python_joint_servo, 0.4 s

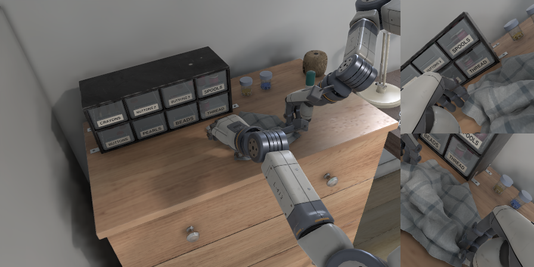R joints 80 64 -99 143 35 -98 123, 369 -211 21, 12 7 -99, 76 -65 4, 0, tips 15 44 122, 20 55 126, 4 50 124, -13 48 122, -28 50 109. L joints 54 15 -65 87 40 -40 17, 520 -124 27, 26 -33 -91, -59 69 -42, 49, tips 15 -18 124, 21 -82 126, 4 -81 125, -12 -81 122, -28 -83 109. Torso joints 623. Camera 386 472 558, 26 -74 -62, -96 -24 -12
right.servo_j([1.392, 1.119, -1.728, 2.489, 0.615, -1.702, 2.140])
right.gripper.move(0.000)
right.move_thumb(0.015, 0.044, 0.122)
right.move_index(0.020, 0.055, 0.126)
right.move_middle(0.004, 0.050, 0.124)
right.move_ring(-0.013, 0.048, 0.122)
right.move_little(-0.028, 0.050, 0.109)
left.servo_j([0.939, 0.267, -1.126, 1.524, 0.694, -0.693, 0.301])
left.gripper.move(0.049)
left.move_thumb(0.015, -0.018, 0.124)
left.move_index(0.021, -0.082, 0.126)
left.move_middle(0.004, -0.081, 0.125)
left.move_ring(-0.012, -0.081, 0.122)
left.move_little(-0.028, -0.083, 0.109)
torso.move(0.623)

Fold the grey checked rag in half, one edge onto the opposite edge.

right.servo_j([1.393, 1.119, -1.728, 2.487, 0.616, -1.700, 2.139])
right.move_thumb(0.018, 0.061, 0.114)
right.move_index(0.020, 0.040, 0.120)
right.move_middle(0.004, 0.047, 0.122)
left.servo_j([0.957, 0.295, -1.157, 1.509, 0.806, -0.640, 0.206])
left.gripper.move(0.043)
left.move_thumb(0.015, -0.023, 0.124)
left.move_index(0.021, -0.075, 0.125)
left.move_middle(0.004, -0.076, 0.125)
left.move_ring(-0.012, -0.073, 0.122)
left.move_little(-0.028, -0.075, 0.109)
